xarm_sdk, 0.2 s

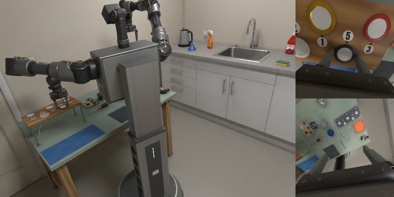R 563 -266 515, 0 0 -100, 0 -100 0, 110. L 436 395 187, 0 0 -100, 20 -98 0, 63. Base. Camera -1018 415 870, 79 -39 -47, -49 -87 -10
right.set_servo_cartesian([563.1, -265.5, 514.7, 180.0, 0.0, 0.0])
right.set_gripper_position(850)
left.set_servo_cartesian([435.5, 394.6, 187.0, 179.9, 0.0, 11.4])
left.set_gripper_position(490)
base.move(0.0, 0.0, 0.0)

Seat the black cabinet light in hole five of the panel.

right.set_servo_cartesian([563.5, -265.3, 514.6, 179.9, 0.1, 0.0])
left.set_servo_cartesian([435.8, 394.7, 185.0, 179.8, 0.0, 11.4])
left.set_gripper_position(406)
base.move(-0.1, 0.0, 0.0)
